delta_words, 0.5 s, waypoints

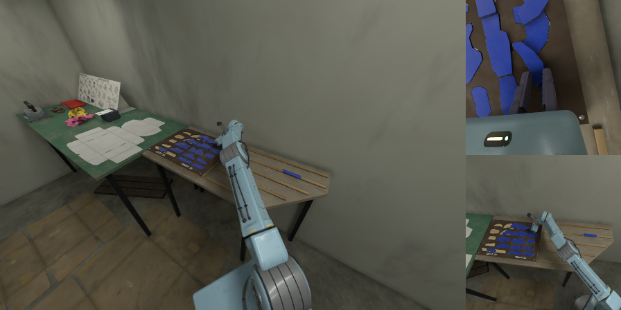R -92 573 884, -56 73 40, 57 -2 82, 19. Head -26 38. Camera 619, 0 62 79, 100 0 0

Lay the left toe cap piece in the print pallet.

R down 7 tipaway 0 close 3
